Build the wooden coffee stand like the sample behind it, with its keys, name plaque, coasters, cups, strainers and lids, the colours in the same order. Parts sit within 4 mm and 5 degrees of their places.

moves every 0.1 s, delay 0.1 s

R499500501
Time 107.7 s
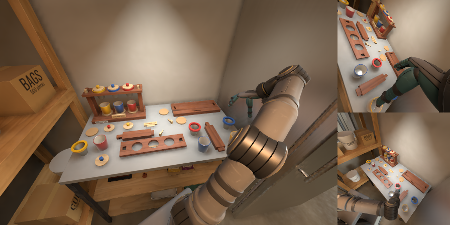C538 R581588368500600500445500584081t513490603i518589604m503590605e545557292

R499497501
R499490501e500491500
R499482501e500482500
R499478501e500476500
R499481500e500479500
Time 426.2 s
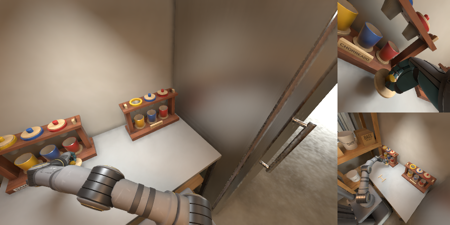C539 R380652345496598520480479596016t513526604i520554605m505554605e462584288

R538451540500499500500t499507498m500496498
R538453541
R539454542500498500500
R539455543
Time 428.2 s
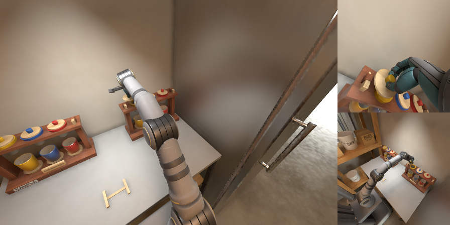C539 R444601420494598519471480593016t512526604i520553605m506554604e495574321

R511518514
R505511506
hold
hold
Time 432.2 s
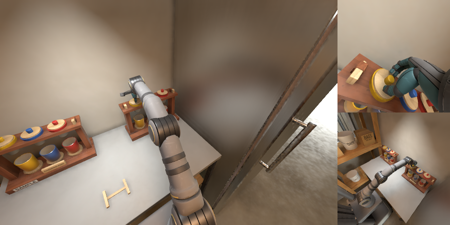C539 R447613425492598515470483594037t513514604i520563605m506563605e496577324

R500489499
R501476498t500493500i500504500m500505500
R506461491t500491500i500510501m500510501
R512454482t500489500i500515501m500515501
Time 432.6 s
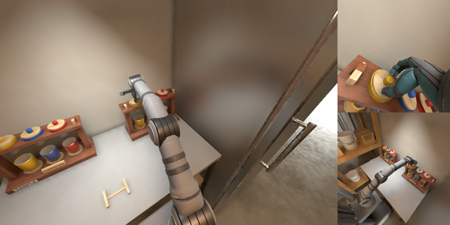C539 R447608425492598515470483594044t513508604i520565605m506565605e496577324

R519458472t500487500i500517500m500518500
R524468464t500486499i500517499m500518500
R529478456
R533485451
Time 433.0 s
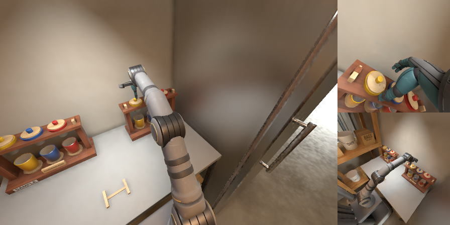C539 R453596416491598516470482594080t513493604i520585605m506586606e502565313

R535489447
R535493447
R531496453
R524498463
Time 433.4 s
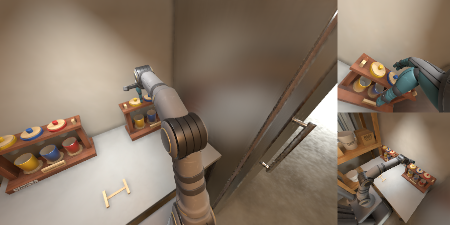C539 R464592399491598516470482594081t513490603i520589604m506589606e510554294

R515499478
hold
R503500497
hold
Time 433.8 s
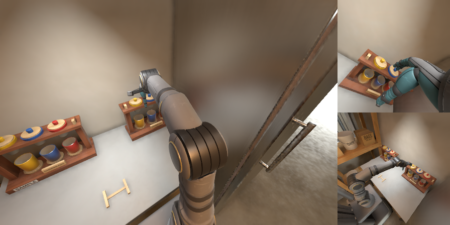C539 R469592392491598516470482594081t513490603i520589604m506589606e512553288

hold
R500500501
hold
hold
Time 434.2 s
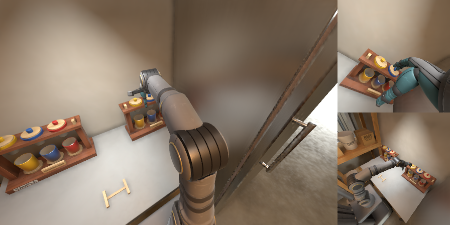C539 R469592392492598515470483594081t513490603i520589604m506589606e513553288

hold
hold
hold
hold
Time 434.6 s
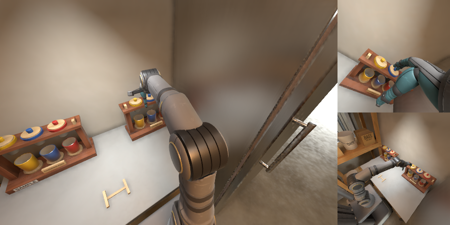C539 R469592392492598515470483594081t513490603i520589604m506589606e512553288

done
